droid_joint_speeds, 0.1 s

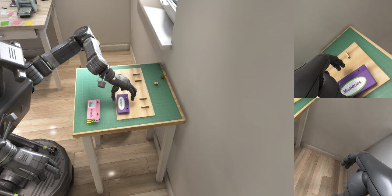R joints 143 68 -76 133 -86 94 -119, 443 -233 891, 0 0 -100, 100 9 0, 74, tips 15 2 124, 23 92 126, 7 91 125, -10 41 66, -21 39 60. L joints 141 49 -99 111 74 -87 78, 596 220 838, 1 1 -100, -95 -30 -1, 75, tips 15 -2 124, 24 -92 126, 7 -91 125, -9 -40 66, -21 -39 59. Torso joints 55. Base. Camera 796 -489 1563, -8 71 -70, 98 17 6

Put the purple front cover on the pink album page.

[-0.01, 0.04, 0.00, 0.02, -0.01, -0.01, -0.02, 0.22, 0.000, 0.000, 0.000, 0.000, 0.000, 0.000, 0.000, 0.000, 0.000, 0.000, 0.000, 0.000, 0.000, 0.000, 0.000, 0.00, 0.00, 0.00, 0.00, 0.00, 0.00, 0.00, 0.22, 0.000, 0.000, 0.000, 0.000, 0.000, 0.000, 0.000, 0.000, 0.000, 0.000, 0.000, 0.000, 0.000, 0.000, 0.000, 0.000, 0.000, 0.000, 0.00]
